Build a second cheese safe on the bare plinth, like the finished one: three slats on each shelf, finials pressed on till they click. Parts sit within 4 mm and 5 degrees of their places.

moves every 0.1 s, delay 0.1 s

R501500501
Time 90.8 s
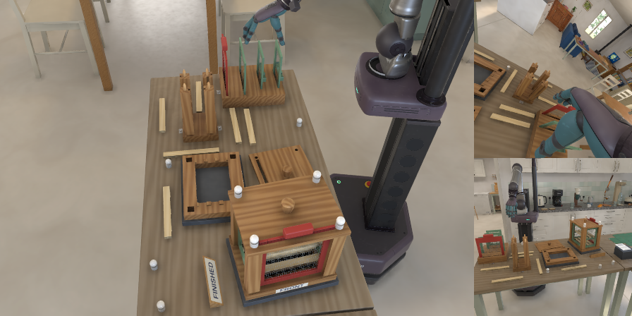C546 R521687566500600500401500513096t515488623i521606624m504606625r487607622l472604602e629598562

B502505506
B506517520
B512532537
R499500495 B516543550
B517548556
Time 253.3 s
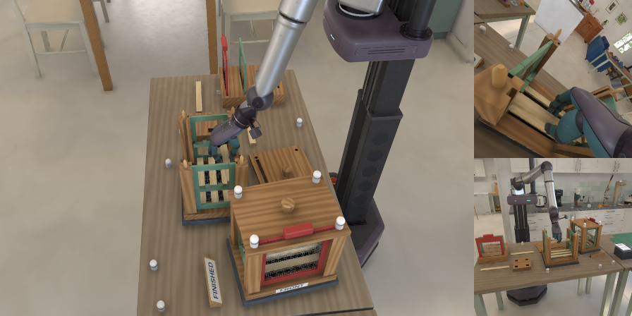C546 R489736480509600501401509490016t514531624i524561625m507562625r490543556l478542551e542600497

R501496501501500494500
R501496499500500495500
hold
R500497502500500498500m500485493
hold
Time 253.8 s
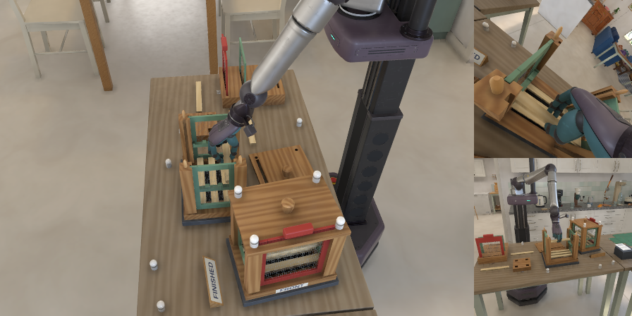C546 R489735479516599502402516490016t515531624i523562625m505562625r490543556l478542551e555604487

hold
hold
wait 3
R502500502
hold
hold
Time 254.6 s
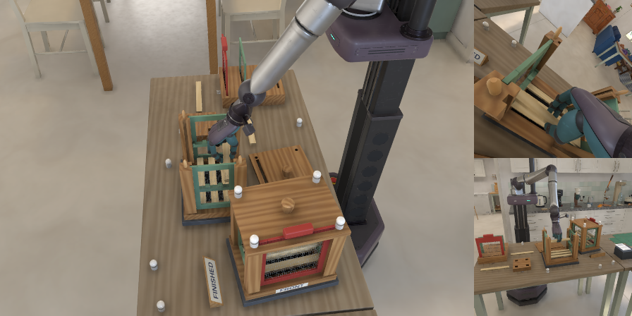C546 R489735480517598502402517490016t515531624i523562625m505562625r490543556l478542551e555605487

hold
R499500502503497500500
R497501502507495500500
R498502501
R499502501504498501500
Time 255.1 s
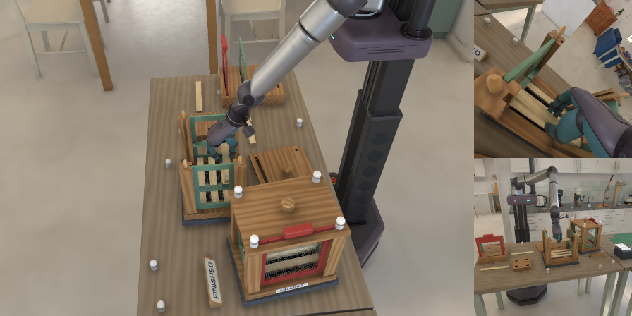C546 R488735480517598508403518487016t516531624i523562625m505562625r490543556l478542551e562611482

R500503502t504534485i498482493
R500505502
R499504501
R498503501
R497502501
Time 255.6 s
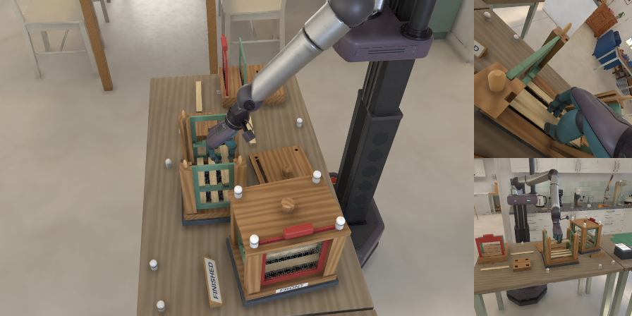C546 R488737480516598510402518487016t516531624i525562625m505562625r490543556l478542551e562614481

R497501501499500502500
R499502501499500506500
R502502503499500510500
R505503505500500512500e455472529
R506501503499500511500e449474535
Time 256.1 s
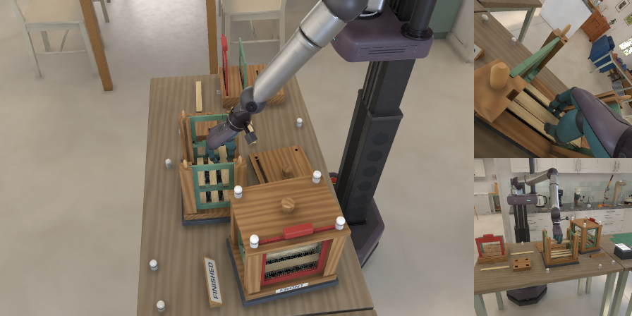C546 R487738480507599509401508487016t516531624i525562625m505561625r490543556l478542551e554608486

R505500501499500508500e464485526
Rt503534484m500486494e482495513
hold
hold
hold
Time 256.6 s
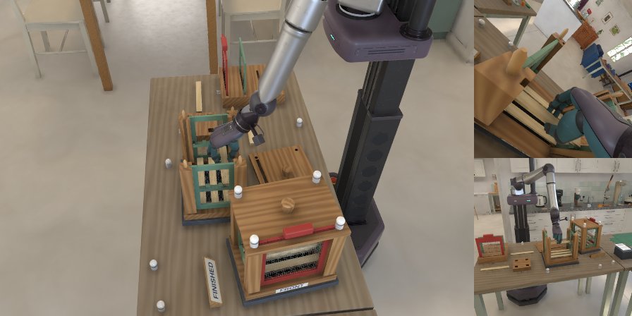C546 R487738480500600508401501487016t515531624i525562625m505562625r490543556l478542551e545604493

R501500501
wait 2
R502499501t502526490i497487495m500489496
Rt500509498i499495499m500496499
R502498502t500499500i500501500m500501500
R502497502t500497500i501503500m500503500
R502493502t500496500i500504500m500504500
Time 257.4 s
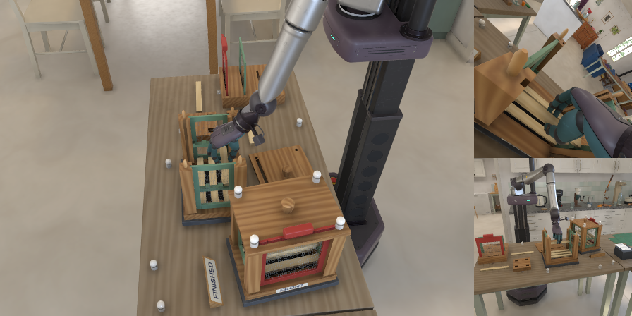C546 R488738480500600508401501487019t515529624i524564626m505563625r490543556l478542551e545603493

R501488501i500503500
R501481501t500498500
R500477501r500499502l500499501
R500478501m501501500r500498506l501498505
R501483502i499500500r500498504l500498504
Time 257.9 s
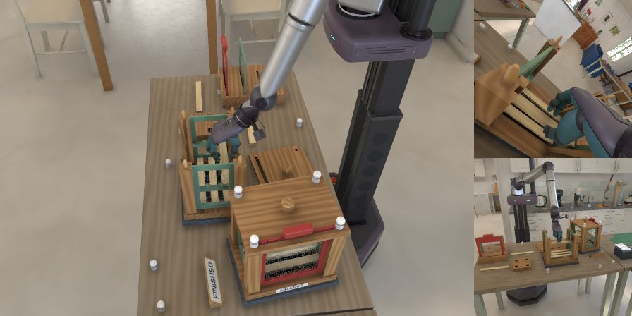C546 R488731480500600508401501487026t515526624i525567625m505566625r490542557l478541551e548597494

R501489502r500499507l501498504
Rr500499505l500499505
Rr500499505
Rr500500502
Rr500500501
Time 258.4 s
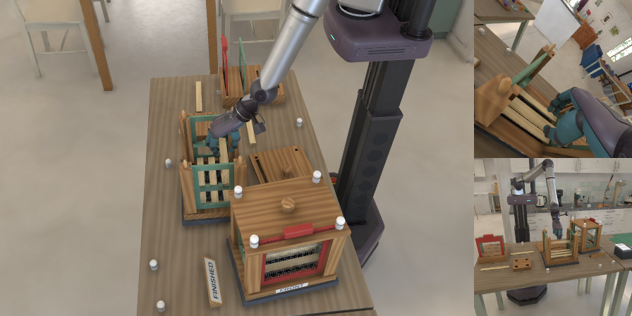C546 R488728480500600508401501486026t515526624i524567625m506567626r490540566l478539559e550595494

hold
Re486498510
Re473495521
Re463494531
Re461497534
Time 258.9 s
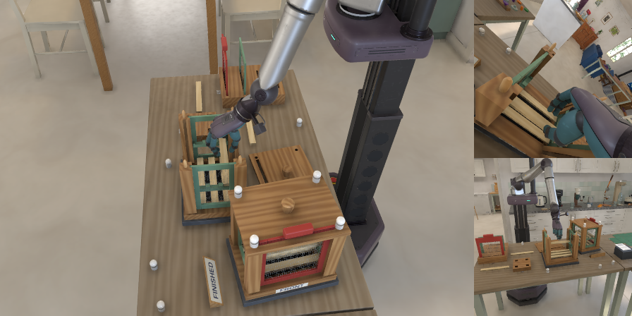C546 R488728480500600508401501487026t515526624i524567625m506567626r490540566l478539559e542594500

R501499501e461500537
Re461504538
Re462508540
Re463511541
Re465515541
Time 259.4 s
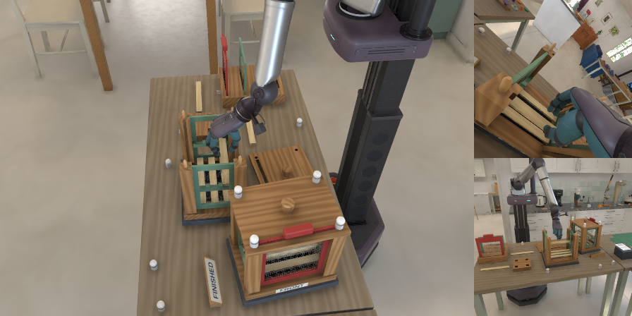C546 R488728480500600508401501487026t515526624i524567625m506567626r490540566l478539559e526595517

Re466519542
Re469522542
Re471527542
Re474530541
Re482523530
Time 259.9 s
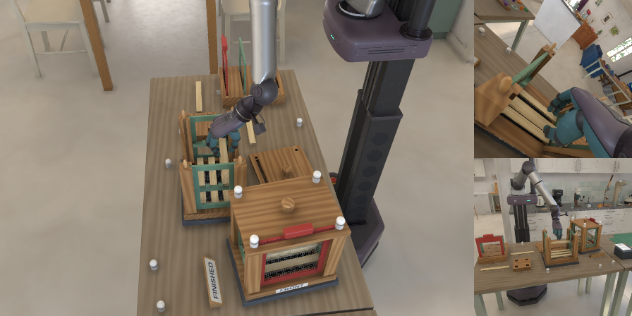C546 R488728480500600508401501487026t515526624i524567625m506567626r490540566l478539559e513605535

hold
hold
hold
R501499501
hold
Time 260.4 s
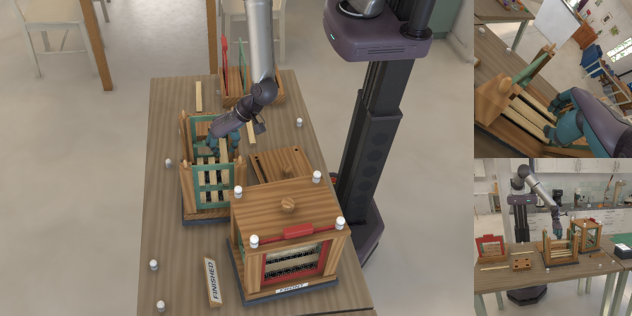C546 R488728480500600508401501487026t515526624i524567625m506567626r490540566l478539559e510608539

R501496501t500497500i500503500m500503500
R501488501
R501476502
R499462507
R496454516
R493455531499500499500e509460537
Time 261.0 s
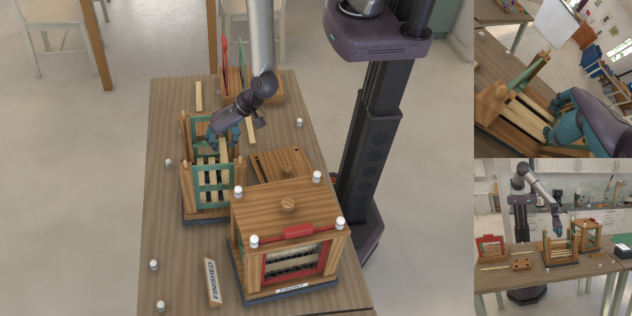C546 R487719481500600508401501487032t515523624i524570625m506570626r490540566l478539559e513598543

R489463546499501498500e509464546
R486475557499501497500e509471551
R484486562499501496500
R484496563499501496500
R484502564499501496500
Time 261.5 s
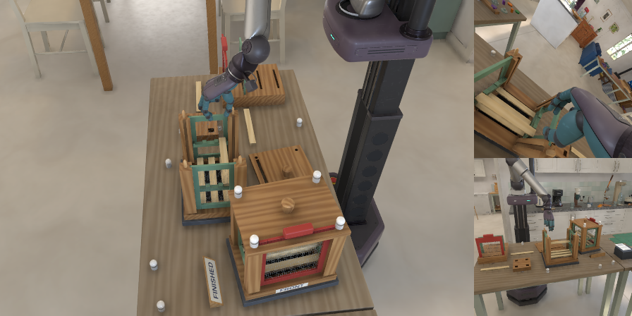C546 R482707502503600507401504488032t515523624i524570625m506570626r490540566l478539559e517586564

R484507564499501497500e506495543
R484510565499502497500e506500543
R484512564499502497500
R484514563499501497500
R484516562499501497500
